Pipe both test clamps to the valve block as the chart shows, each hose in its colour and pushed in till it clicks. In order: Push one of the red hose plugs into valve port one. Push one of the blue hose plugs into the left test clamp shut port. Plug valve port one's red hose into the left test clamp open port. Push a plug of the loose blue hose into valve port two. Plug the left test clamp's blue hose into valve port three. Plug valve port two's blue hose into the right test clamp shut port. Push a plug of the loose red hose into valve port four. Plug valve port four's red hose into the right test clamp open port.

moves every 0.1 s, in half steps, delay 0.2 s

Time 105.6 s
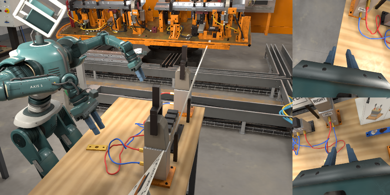C526 R453641462545588486470500405032e359591442 L493653626543589487470501405032e427604695

hold
hold
hold
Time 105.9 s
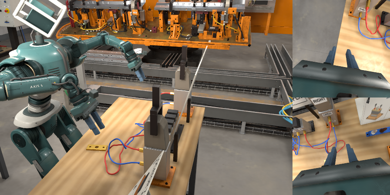C526 R453641462545588486470500405032e359591442 L493653626543589487470501405032e427604695

done
